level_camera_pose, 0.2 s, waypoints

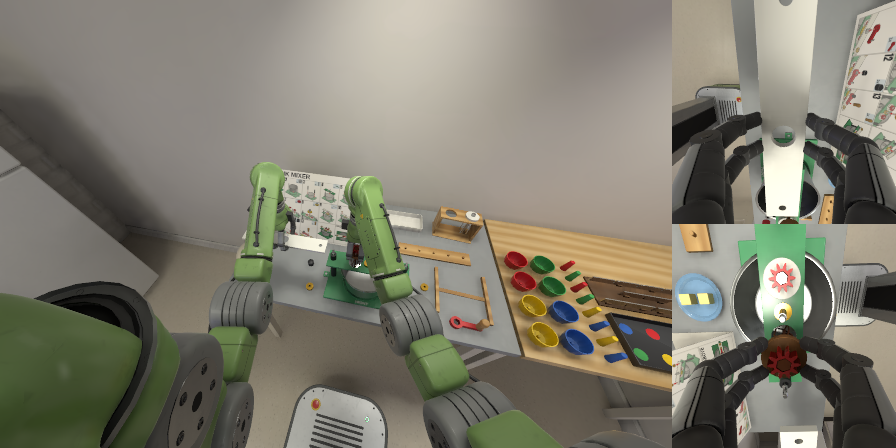R 70 619 425, 0 100 0, -22 0 -98, 34, tips 19 -24 146, 18 25 146, -18 26 146, -18 -26 146. L -175 603 460, 0 100 0, 21 0 98, 44, tips 19 29 146, 18 -30 146, -18 -30 146, -18 30 146. Base. Camera 829, 0 75 66, 100 0 0
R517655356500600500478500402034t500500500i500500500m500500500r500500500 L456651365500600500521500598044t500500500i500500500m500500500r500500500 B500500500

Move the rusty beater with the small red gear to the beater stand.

R517641356500600500478500402019t499513496i500479493m500477492r500522493 L456651365500600500521500598029t500478493i500531489m500531489r500470489
